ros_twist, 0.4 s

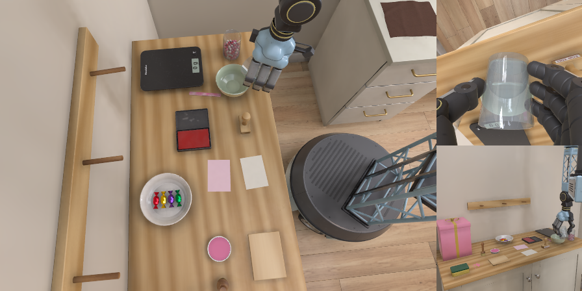R 577 224 116, 13 5 -99, -40 92 0, 61, tips 0 -45 176, 30 32 178, 0 39 178, -30 35 178. Camera 376 666 777, 21 -25 -94, -77 -63 0

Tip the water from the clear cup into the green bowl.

twist: {linear: {x: 0.000, y: 0.000, z: -0.011}, angular: {x: -0.06, y: 0.12, z: 0.00}}
gripper: {position: 0.046}
thumb: {thumb_x: 0.000, thumb_y: 0.000, thumb_z: 0.000}
index: {index_x: 0.000, index_y: 0.000, index_z: 0.000}
middle: {middle_x: 0.000, middle_y: 0.000, middle_z: 0.000}
ring: {ring_x: 0.000, ring_y: 0.000, ring_z: 0.000}
